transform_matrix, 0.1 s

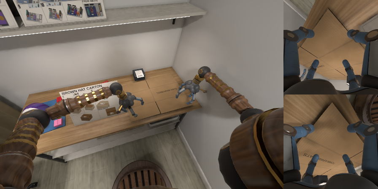R 647 -511 70, -3 28 -96, -10 96 28, 129, tips 0 -74 178, 74 0 179, 0 74 179, -74 0 179. L 602 -40 90, 3 -35 -93, -8 93 -36, 130, tips 0 75 179, 74 0 179, 0 -74 179, -74 0 179. Base. Camera 112 -17 874, 61 -11 -78, -18 -98 0
right matrix: -0.995 -0.098 -0.026 0.647 -0.101 0.956 0.277 -0.511 -0.002 0.278 -0.961 0.070; gripper: 0.129; thumb: 0.000 -0.074 0.178; index: 0.074 0.000 0.179; middle: 0.000 0.074 0.179; ring: -0.074 0.000 0.179
left matrix: -0.996 -0.083 0.031 0.602 -0.089 0.931 -0.354 -0.040 0.000 -0.356 -0.935 0.090; gripper: 0.130; thumb: 0.000 0.075 0.179; index: 0.074 0.000 0.179; middle: 0.000 -0.074 0.179; ring: -0.074 0.000 0.179
base: 0.000 0.000 0.000

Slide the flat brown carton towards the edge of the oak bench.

right matrix: -0.996 -0.084 -0.023 0.645 -0.087 0.957 0.277 -0.519 -0.001 0.278 -0.960 0.060; gripper: 0.130; index: 0.075 0.000 0.179; middle: 0.000 0.075 0.179; ring: -0.075 0.000 0.179
left matrix: -0.996 -0.085 0.036 0.602 -0.092 0.931 -0.353 -0.040 -0.004 -0.355 -0.935 0.063; thumb: 0.000 0.074 0.179; index: 0.075 0.000 0.179; middle: 0.000 -0.075 0.179; ring: -0.075 0.000 0.179
